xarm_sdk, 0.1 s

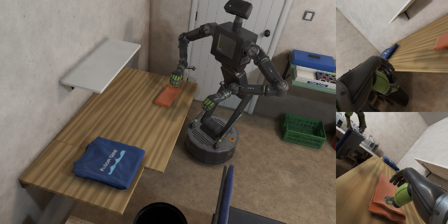R 423 -145 70, 50 30 -81, 70 42 58, 42, tips 15 18 124, 21 75 125, 4 75 125, -12 76 121, -27 78 109. L 479 240 138, 42 -11 -90, -87 23 -44, 36, tips 15 -21 124, 21 -72 125, 4 -72 125, -12 -73 122, -28 -75 109. Base. Camera 1653 1171 1327, -51 -57 -65, -78 62 7
right.set_servo_cartesian([422.8, -145.1, 70.4, 144.5, 0.3, 121.1])
right.set_gripper_position(373)
right.move_thumb(15.0, 18.2, 124.2)
right.move_index(21.3, 75.2, 125.0)
right.move_middle(4.0, 75.3, 125.3)
right.move_ring(-12.4, 75.6, 121.4)
right.move_little(-27.1, 78.1, 109.3)
left.set_servo_cartesian([478.9, 240.3, 138.2, -154.1, 0.0, -105.1])
left.set_gripper_position(316)
left.move_thumb(15.2, -21.3, 124.3)
left.move_index(21.1, -72.2, 125.4)
left.move_middle(3.9, -72.0, 125.2)
left.move_ring(-12.3, -73.1, 122.0)
left.move_little(-27.6, -74.6, 109.1)
base.move(0.0, 0.0, 0.0)

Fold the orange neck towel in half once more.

right.set_servo_cartesian([412.5, -153.9, 69.7, 142.8, 0.5, 121.1])
right.set_gripper_position(371)
right.move_thumb(15.2, 18.4, 124.3)
right.move_index(21.3, 75.7, 125.0)
right.move_middle(4.1, 76.0, 125.2)
right.move_ring(-12.4, 76.1, 121.1)
right.move_little(-27.1, 78.2, 109.3)
left.set_servo_cartesian([479.1, 240.4, 138.1, -154.1, 0.0, -105.1])
left.set_gripper_position(315)
left.move_thumb(15.1, -21.5, 124.3)
left.move_index(21.2, -72.1, 125.4)
left.move_middle(3.8, -72.5, 125.1)
left.move_little(-27.5, -74.7, 109.1)
base.move(-0.1, -0.1, 0.0)
